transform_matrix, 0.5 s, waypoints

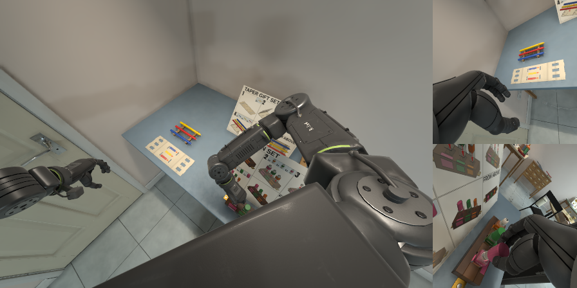R 244 -172 129, 0 0 -100, -89 -46 0, 17, tips 13 24 104, 20 53 105, 6 52 106, -8 35 47, -18 35 43. L 423 242 320, 0 0 -100, -94 33 0, 36, tips 13 -15 104, 20 -63 105, 6 -63 105, -8 -34 55, -18 -32 50. Base. Camera 120 -27 758, 53 -22 -82, -38 -92 0
right matrix: 0.464 -0.886 -0.001 0.244 -0.886 -0.464 0.001 -0.172 -0.002 0.000 -1.000 0.129; gripper: 0.017; thumb: 0.013 0.024 0.104; index: 0.020 0.053 0.105; middle: 0.006 0.052 0.106; ring: -0.008 0.035 0.047; little: -0.018 0.035 0.043
left matrix: -0.335 -0.942 0.001 0.423 -0.942 0.335 0.000 0.242 0.000 -0.001 -1.000 0.320; gripper: 0.036; thumb: 0.013 -0.015 0.104; index: 0.020 -0.063 0.105; middle: 0.006 -0.063 0.105; ring: -0.008 -0.034 0.055; little: -0.018 -0.032 0.050
base: 0.000 0.000 0.000

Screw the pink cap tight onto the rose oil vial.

right matrix: 0.463 -0.886 -0.002 0.240 -0.886 -0.463 0.000 -0.173 -0.001 0.002 -1.000 0.118; gripper: 0.002; thumb: 0.014 0.037 0.100; index: 0.018 0.047 0.103; middle: 0.005 0.044 0.102; ring: -0.009 0.035 0.047
left matrix: -0.335 -0.942 0.001 0.423 -0.942 0.335 0.000 0.242 -0.001 -0.001 -1.000 0.320; little: -0.017 -0.032 0.050
